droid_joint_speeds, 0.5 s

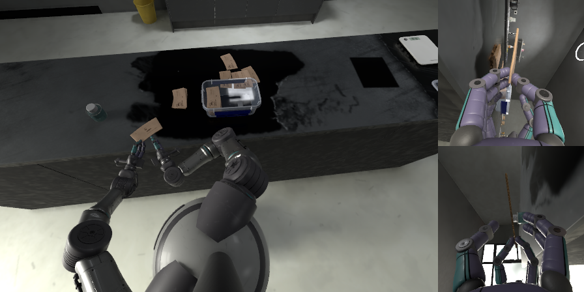R joints 36 39 105 113 -45 95 93, 392 -185 74, 91 -42 1, 0 -1 -100, 27, tips 0 -20 96, 8 19 97, -8 19 97. L joints 85 -8 40 58 104 -43 9, 430 -150 72, 40 -91 -3, 2 -3 100, 0, tips 0 5 95, 8 -5 96, -8 -5 96. Torso joints 482. Camera 13 -51 699, 23 -36 -91, -85 -53 0

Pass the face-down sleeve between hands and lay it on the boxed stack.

[0.07, 0.01, 0.04, -0.15, 0.09, -0.15, 0.06, 0.87, 0.000, 0.011, 0.000, 0.000, -0.013, 0.000, 0.000, -0.013, 0.000, 0.00, 0.00, 0.00, 0.00, 0.00, 0.00, 0.00, 1.00, 0.000, 0.000, 0.000, 0.000, 0.000, 0.000, 0.000, 0.000, 0.000, 0.000]
